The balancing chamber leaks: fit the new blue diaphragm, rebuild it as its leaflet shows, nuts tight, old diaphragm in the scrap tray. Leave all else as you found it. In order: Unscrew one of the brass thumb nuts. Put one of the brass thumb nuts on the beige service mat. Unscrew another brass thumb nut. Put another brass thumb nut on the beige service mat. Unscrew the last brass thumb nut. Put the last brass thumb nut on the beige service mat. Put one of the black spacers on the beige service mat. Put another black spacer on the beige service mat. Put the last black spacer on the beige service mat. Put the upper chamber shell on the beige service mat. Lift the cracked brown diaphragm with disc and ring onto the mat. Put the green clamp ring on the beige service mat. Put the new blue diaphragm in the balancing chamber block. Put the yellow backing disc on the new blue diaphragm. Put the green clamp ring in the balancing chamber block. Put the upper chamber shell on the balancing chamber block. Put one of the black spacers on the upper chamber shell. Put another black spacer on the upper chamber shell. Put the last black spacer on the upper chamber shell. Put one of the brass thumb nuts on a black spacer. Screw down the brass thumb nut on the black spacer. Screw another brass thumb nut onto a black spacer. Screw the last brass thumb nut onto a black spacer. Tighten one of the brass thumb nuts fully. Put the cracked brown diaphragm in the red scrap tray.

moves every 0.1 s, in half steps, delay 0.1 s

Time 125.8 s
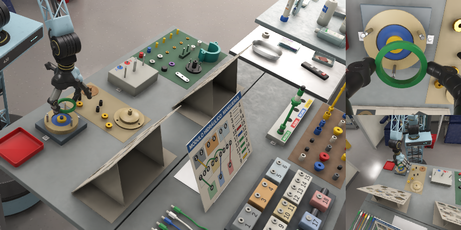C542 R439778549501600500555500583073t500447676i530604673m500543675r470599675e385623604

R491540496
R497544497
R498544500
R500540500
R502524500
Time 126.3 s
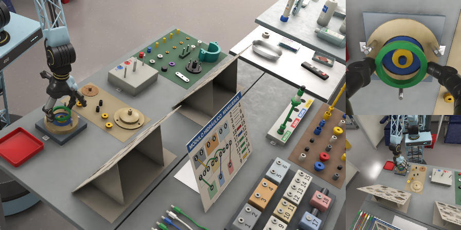C542 R436789548500600500555500583073t500447676i530604673m500543675r470599675e391626599

hold
hold
hold
R502504502
R502510502
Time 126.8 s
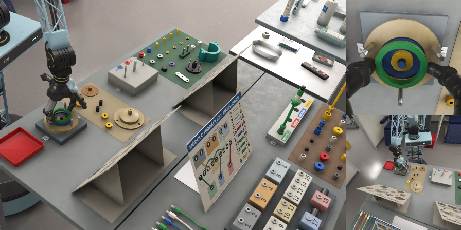C542 R437792548500600500555500583073t500447676i530604673m500543675r470599675e393627598

R502512502
R500510500
hold
R500502500
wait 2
Rt500515498i500503498m500478495
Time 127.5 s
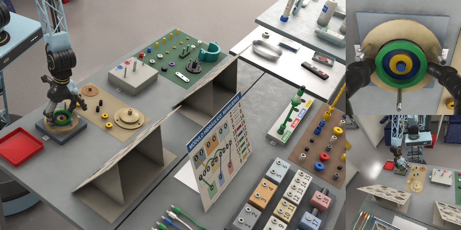C542 R437794549500600500555501583073t500447676i530604673m500543675r470599675e395628597

R500498500t500505500i500501499m500492499
Rt500499500i500501500m500500501
Rm500500502
Rt500499500i500502499m500500502
Rt500499500m500500501
Rt500497500i500501500m500502501r500502499
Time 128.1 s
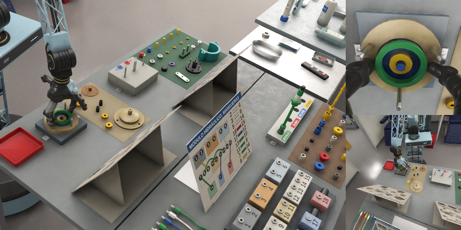C542 R437794549500600500555500583078t500445676i530604673m500546677r470599675e395628597

Rt500493500i500507495m500510501r500510494
Rt500489500i500509494m500516501r500515491
Rt500492500i500515489m500519500r500519487
Rt500496500i500512491m500516499r500512491
Ri500507495m500502500r500506495
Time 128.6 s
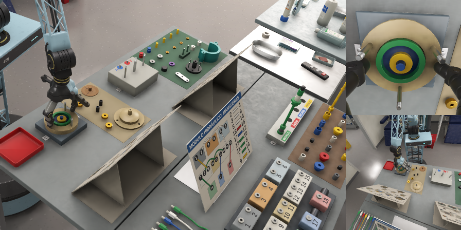C542 R437793548500600500555500583103t500436676i530614666m500561678r470616665e394628597

Rt500496501i500505496m500501501r500505496
Rt500488502i500505496m500509502r500504497
Rt500479502i500506495m500521501r500505496
Rt500480501i500505495m500524499r500505496
Rt500482498r500505495
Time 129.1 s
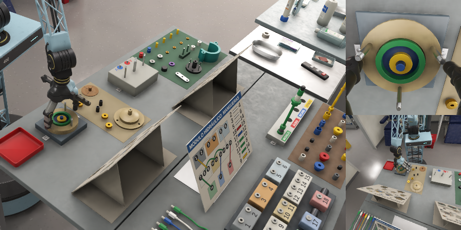C542 R437794549500600500555500583135t500421678i530622660m500579680r470620661e395628597

Ri500503497
Ri500505496r500504496
Rr500503497
R500494500t500501500i500503497m500498500r500504496
R500472500t500505500m500495500r500504496
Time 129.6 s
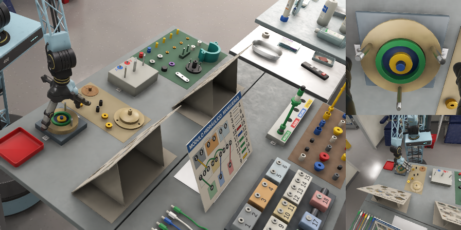C542 R437794549500600500555500583152t500407676i530625657m500591678r470620661e395628597

R500446502t500508500m500492500
R502420502t500510500m500490500
R509410504t500510499m500490499
R536442514t500509499m500490499
R564486525t500507499m500490499
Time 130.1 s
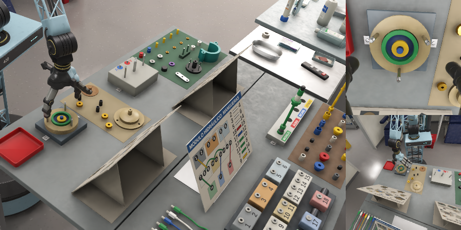C542 R438776549500600499555500583133t500420676i530624657m500576678r470619662e383622604

R580512528t500506500m500489500e553518510
R579514530t500506500m500489500
R575512531t500507500m500489501
R575514530t500508499m500489500
R578516528t500508500m500488500
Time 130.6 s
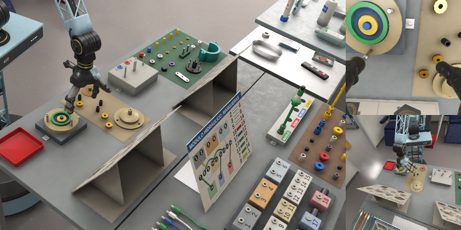C542 R459778557499600500555501583108t500430676i530624657m500560678r470619662e394625606

R575516530t500508500m500488500
R575516530t500509500m500488500
R575516530t500509500m500489500
R577516530t500510500m500488500
R575516530t500510500m500488500
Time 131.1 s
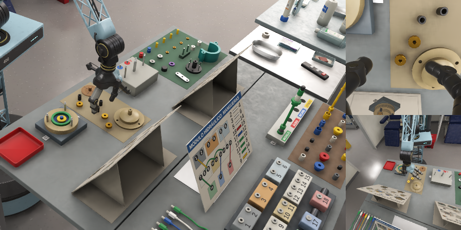C542 R479783565499600500555501583079t500441676i530624657m500543678r470619662e407632608

R573514529t500509500m500495500e548530515
R573514529t500510500m500495500
R566514525t500510500m500496500
R555512521t500512500
R545508517t500512500
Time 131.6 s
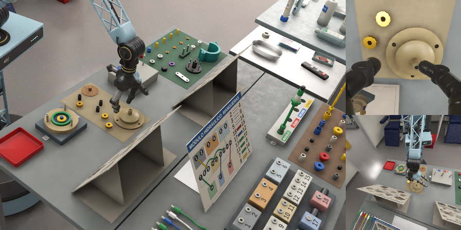C542 R498787572499600500555501583055t500455676i530624657m500533678r470619662e420640611

R536506514t500502499m500496499
R519504508t500507498i500496504m500487496r500503498
Rt500502500i500501500m500501500r500505495
Rt500504500m500504501
Ri500501499m500502501r500503497
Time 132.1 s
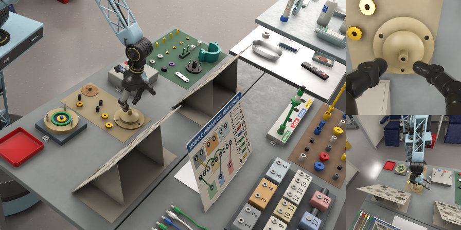C542 R504788575499600500555501583040t500464675i530624658m500527677r470622659e424644612

R500504498t500500501m500499501r500502498
R500520500t500503500i500501499m500496500
R500538500t500504500m500496500
R502546500t500505500m500496500
R500544500t500505500m500496500
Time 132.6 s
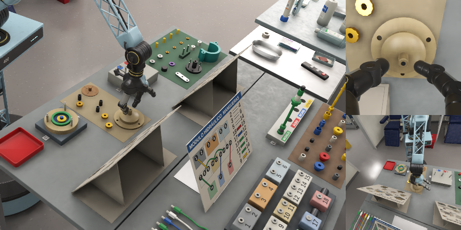C542 R504793575499600500555501583036t500467676i530623659m500526678r470624657e426646611

R500526500t500505500m500496500
Rt500505500m500496500
Rt500505500m500496500
Rt500505500m500496500
Rt500505500m500496500
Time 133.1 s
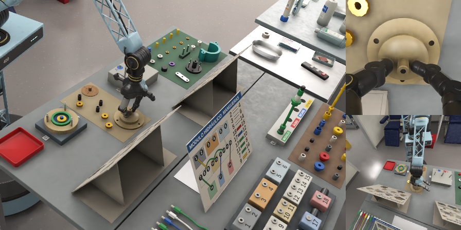C542 R505798575500600500555501583024t500474676i530623659m500520678r470625657e429648610

Rt500505500m500496500
Rt500505500m500496500
Rt500505500m500501500
Rt500501500m500499500
Rt500512495i500499500m500479491r500497503
Rt500525488i500496503m500460478r500495505
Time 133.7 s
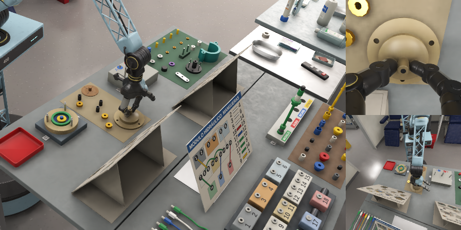C542 R505798575500600500555500583016t500479676i530623659m500518678r470624657e429648610

Rt500534481i500493506m500449466r500493506
Ri500494505m500451467r500492506
Rt500534481i500495504r500492506
R500496500i500495503r500492506
R498476500i500496503r500492505
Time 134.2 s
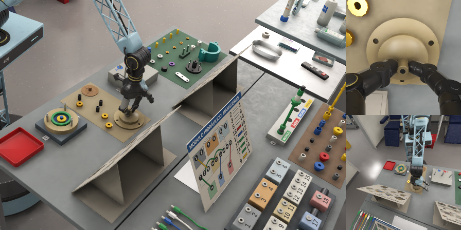C542 R505798575500600500555500583011t500481675i530612667m500515677r470614665e429648610

R496448499i500497502m500451467r500492505e475476513
R483416494i500495503r500492505e454460514
R466400486i500498501r500492505e435446508
R438406474i500498501r500492505e424442499
R414428464i500497502e419444494
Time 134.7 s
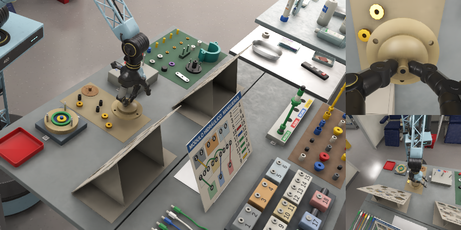C542 R499780573500600500555500583011t500481675i530606671m500515677r470602673e419640612

R398456460e424452491
R391478457e429460488
R387492454i500499500e434468485
R386496453e438472486
R385496455e439474488
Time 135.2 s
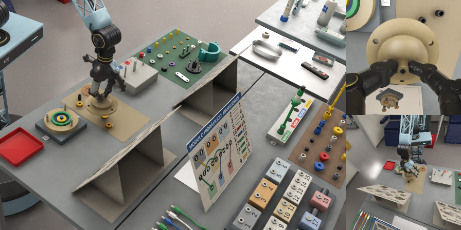C542 R471772562500600500555500584011t500481675i530603673m500515677r470598675e399628610

R385496455i500497501r500500499
R387498456
R395498458i500495502r500499500
R417498467i500495502r500497501
R442498476
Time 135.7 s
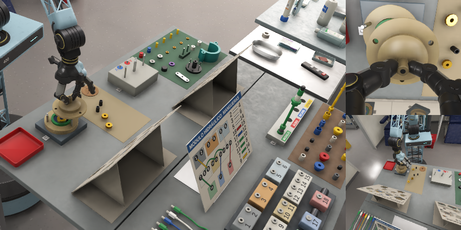C542 R442771550500600500555500583011t500481675i530598675m500515677r470597675e382621607

R470498487500502502500
hold
hold
hold
R500504500
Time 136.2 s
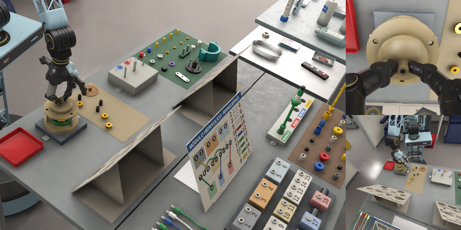C542 R436771548500600500556500583011t500481675i530596676m500515677r470595676e378620606

R500510500
R500518500
R500524500
R500528500
R500530500
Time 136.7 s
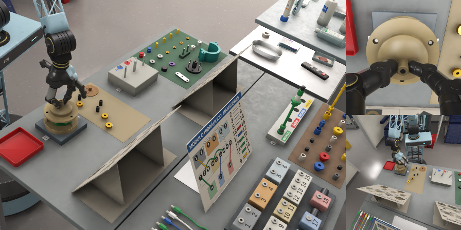C542 R436776548500600500556500583011t500481675i530596676m500515677r470595676e381621605

R500532500
R500530500
R500528500
R500526500
R500516500
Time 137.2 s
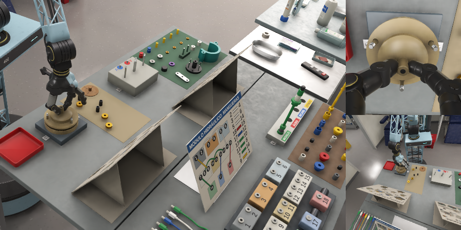C542 R436785548500600500556500583011t500481675i530596676m500515677r470595676e388624601

hold
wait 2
Rt500526487m500461477
R500498502t500509496m500485494
Rt500499500m500500501
R500498500m500501500
